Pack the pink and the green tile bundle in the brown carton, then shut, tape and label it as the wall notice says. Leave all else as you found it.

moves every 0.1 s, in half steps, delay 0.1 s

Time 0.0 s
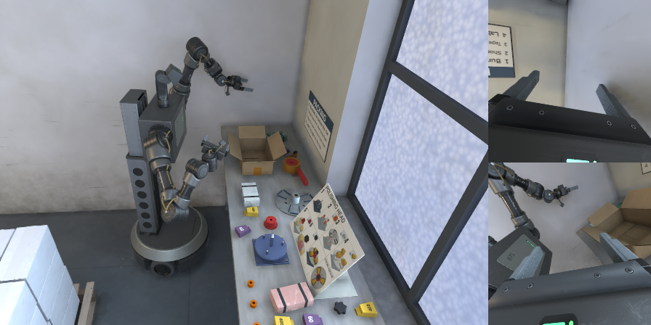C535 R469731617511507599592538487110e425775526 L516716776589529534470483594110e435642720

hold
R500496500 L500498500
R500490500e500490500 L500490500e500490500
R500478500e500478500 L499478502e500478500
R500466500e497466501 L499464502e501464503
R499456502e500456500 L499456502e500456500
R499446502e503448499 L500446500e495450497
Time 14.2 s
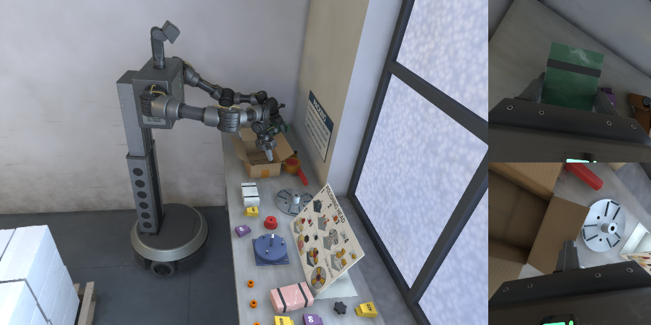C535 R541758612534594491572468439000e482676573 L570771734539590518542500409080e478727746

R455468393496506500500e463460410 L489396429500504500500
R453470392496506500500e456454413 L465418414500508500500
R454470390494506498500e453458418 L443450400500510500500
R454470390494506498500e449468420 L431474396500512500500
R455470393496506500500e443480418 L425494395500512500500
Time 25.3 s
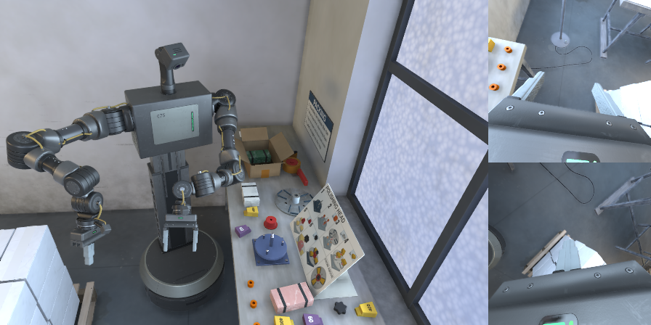C535 R374740420498591458474459413000e323659467 L448742437501571430400498496092e492722528

B533500500
B522500500
B512500500
hold
hold
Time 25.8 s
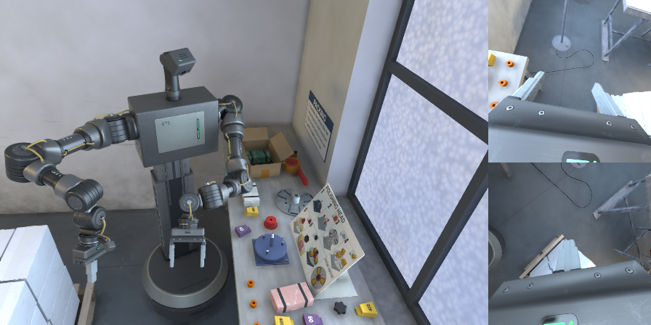C535 R380740408498591458474459413000e328659457 L454742425501571430400498496092e497722518

hold
hold
hold
B500500501
B500500506
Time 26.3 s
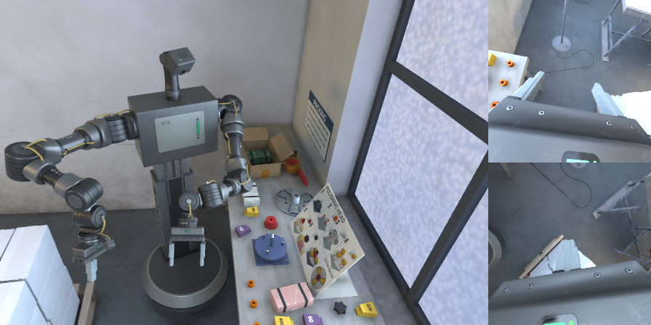C535 R380740408498591458474459413000e328659458 L454742426502571430400498496092e497722518

B500500514
B500500525
R504500500 L504500500 B500500535
R507500500 B500500544
B500500553
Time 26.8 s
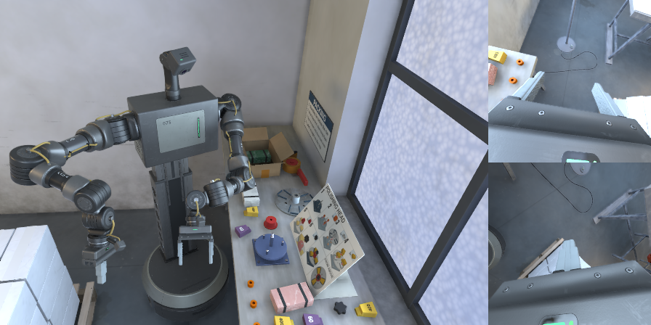C535 R394740406501591458481459411000e341659449 L467742429507571430401498488092e503722526

L503500502 B500500561
R502498501 B500500567
B500500572
B500500577
R502500501 L502498501 B500500582
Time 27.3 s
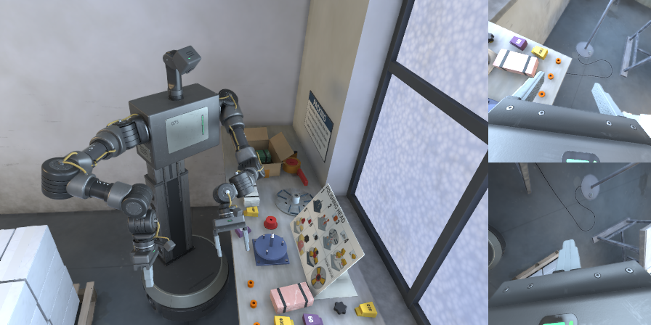C535 R437740405511591459502459409000e377659434 L502742445523571433406498465092e516723549

B500500584
R502498504 B500500584
R501498503 B500500584
B500500584
B500500580
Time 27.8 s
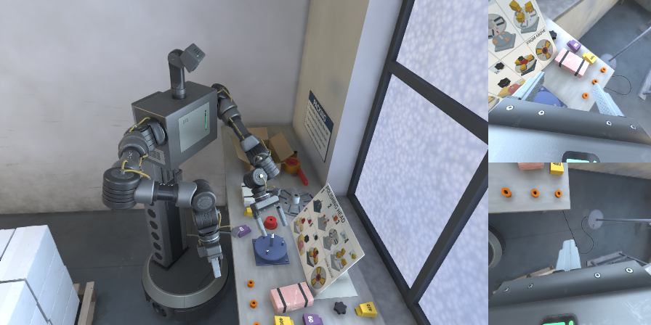C535 R492740420523591465529459414000e426659429 L542742477542571444421498439092e523723580

L499500502 B500500576
B500500571
B500500566
B500500559
R498498499 L498498499 B500500551
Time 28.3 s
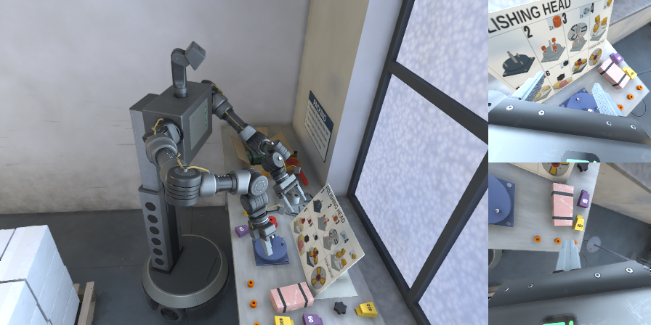C535 R533740444531591472551459424000e465659436 L566742512555571456440498420092e521723606

R497498498 B500500541
B500500532
L498500496 B500500524
R497500498 B500500513
R497500498 L498500496
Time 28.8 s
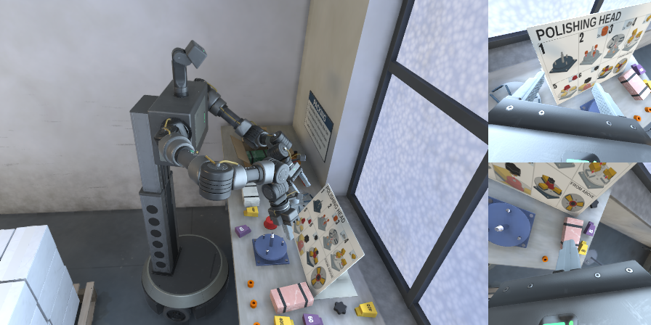C535 R549740459534591476560459431000e481659441 L574742531561571464450498413092e518722617

hold
hold
hold
hold
hold
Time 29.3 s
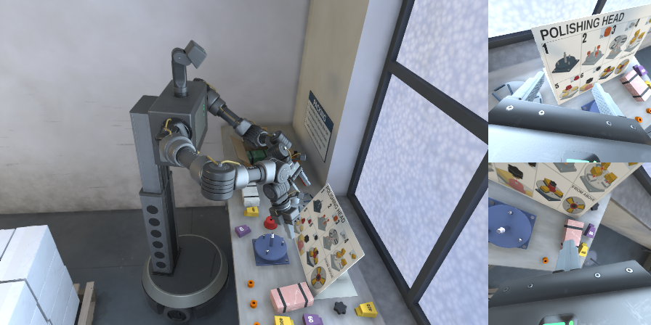C535 R549740459534591476560459431000e480659441 L574742531561571464451498413092e518722617

R500514488506504499540
R499530471514510497540
R498556447525518495540
R501572432533524493540
R500582422539528494540
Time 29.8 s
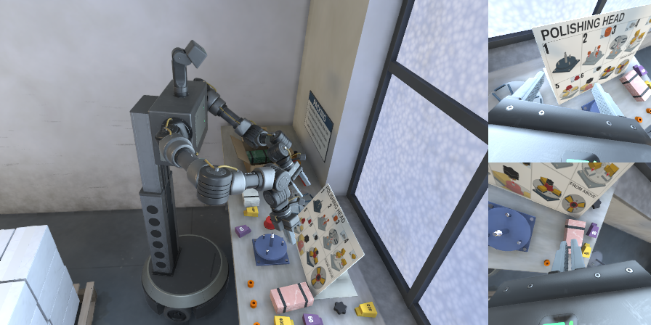C535 R549747453535592483553466423022e473666436 L574742531561571464451498413092e518722617

R501584420541530495540
R500584422541532495540
R503586426538530496540
R506594442530524498538
R510602462522516500500
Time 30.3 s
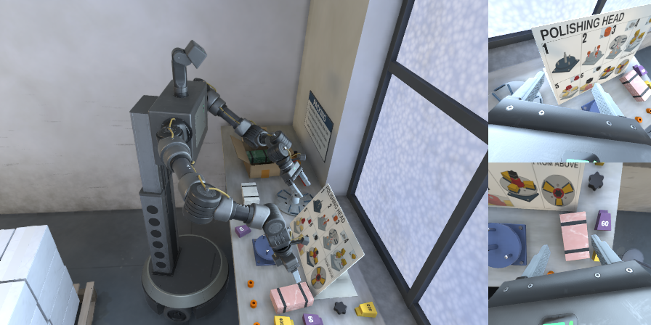C535 R550768434536593505531493405094e469679434 L574742531561571464451498413092e518722617

R512590484
R512568496
R508538503
hold
hold
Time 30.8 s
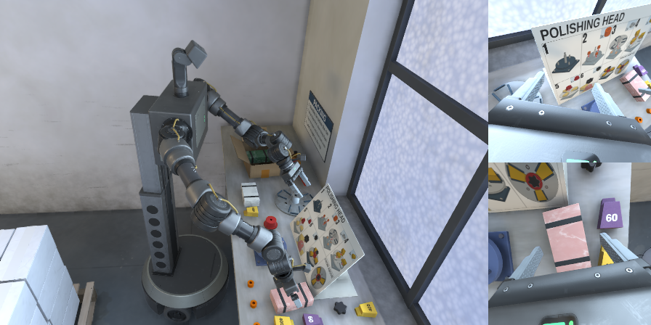C535 R552785431536593510526500403110e475688437 L574742531561571464451498413092e518722617

hold
hold
R505516508
R509534513
R510550514
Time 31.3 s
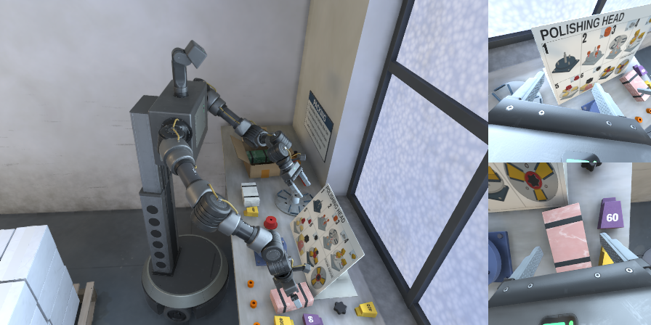C535 R552787431536593510526500403110e476689438 L574742531561571464451498413092e518722617

R512552508
R508552505
R508548503500500500500
R505530503
hold
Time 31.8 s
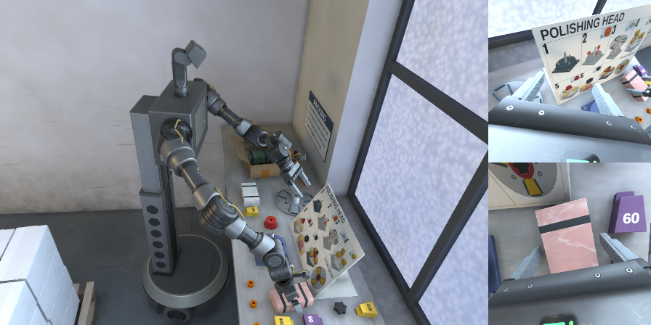C535 R555799433536593510526500403110e481698443 L574742531561571464451498413092e518722617

hold
R498498499500500500460
R498498499500500500460
R500498500500500500460
R500498500500500500460
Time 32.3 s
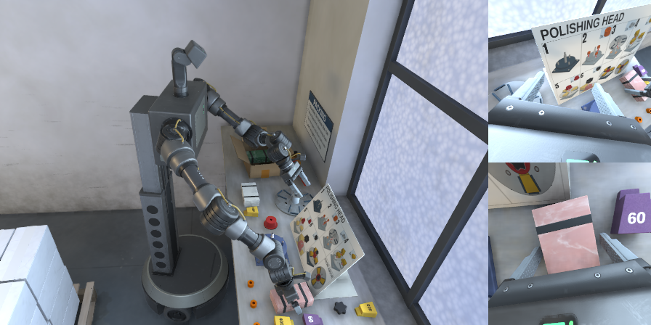C535 R555799433536593510526500403096e481698443 L574742531561571464451498413092e518722617

R500500500500500500460
R500500500500500500490
R500500500500500500490
R500500500500500500490
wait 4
R500478500
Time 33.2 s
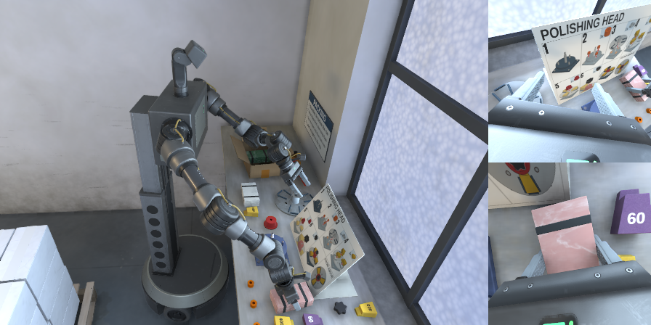C535 R555799433536593510526500403080e481698443 L574742531561571464451498413092e518722617

R499454502e489460484
R497422505
R488400516
R482382521
R478374526
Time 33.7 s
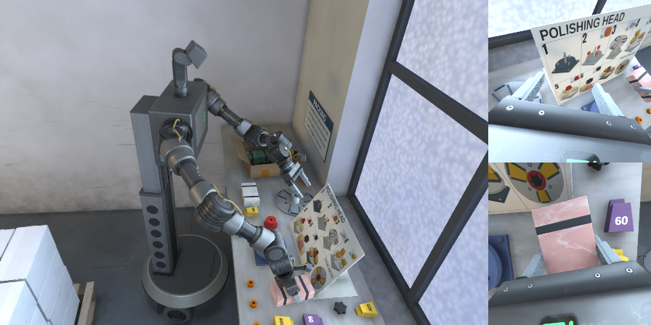C535 R553782435536593510526500403080e475685437 L574742531561571464451498413092e518722617

R478372526
R478372526
R478374526
R480378528
R482396524
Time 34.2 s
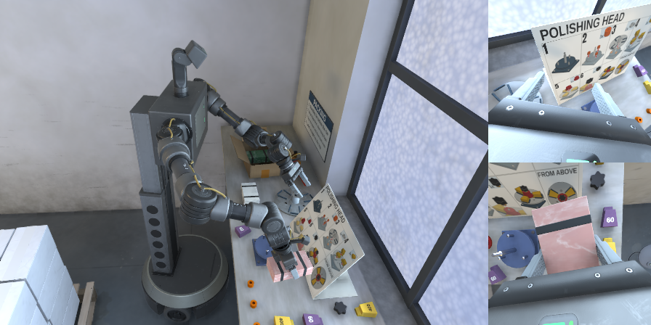C535 R548753441536593510526500403080e463672431 L574742531561571464451498413092e518722617

R486422517
R492454512
hold
hold
hold
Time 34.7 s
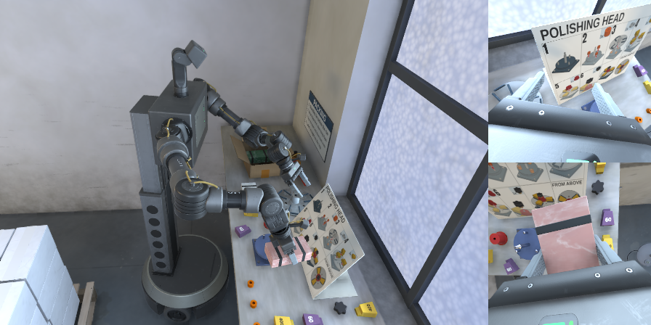C535 R546743443536593510526500403080e461669431 L574742531561571464451498413092e518722617

hold
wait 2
R498494503
R500494504
hold
hold
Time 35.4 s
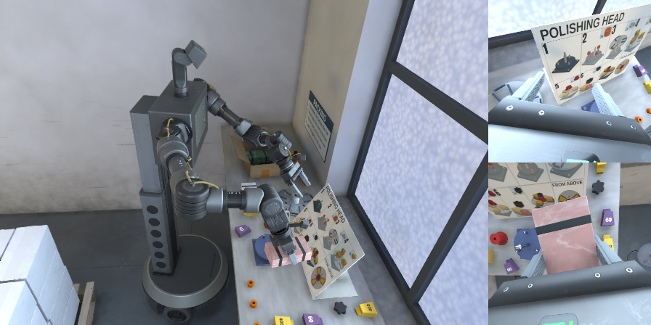C535 R546743444536593510526500403080e461669431 L574742531561571464451498413092e518722617

hold
R497494501
B500500496
B500500489
B500500480
L497498498 B500500470
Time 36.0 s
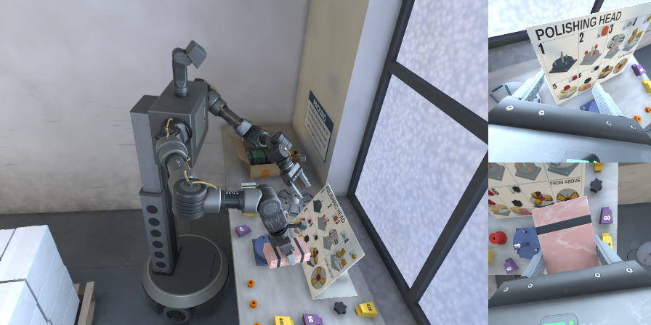C535 R542743440536593509523500403080e457668430 L572742527560571462448498415092e519722614

R494496498 B500500461
B500500454
B500500447
R497494501 L497498501 B500500440
B500500433
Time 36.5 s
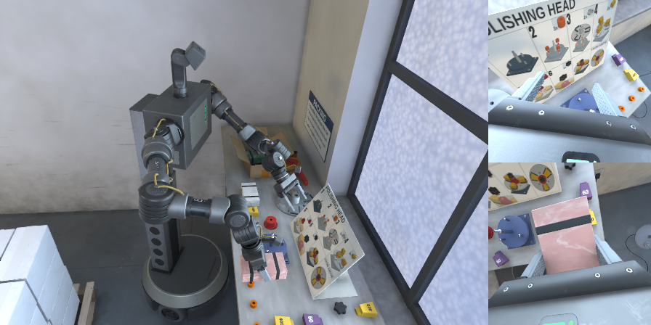C535 R515743421537593503506500400080e429669425 L560742501552571453434498425092e522722596

L497498501 B500500427
R496496500 L496498500 B500500423
B500500419
B500500417
B500500414
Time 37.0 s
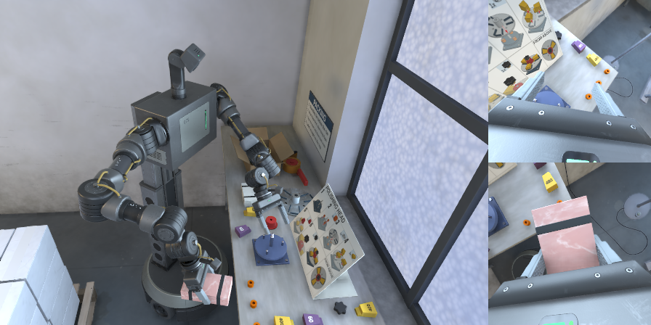C535 R465743400537593492478500402080e384669429 L530742465537571440416498446092e521722567

B500500413
B500500413
R498494503 B500500414
B500500416
B500500420
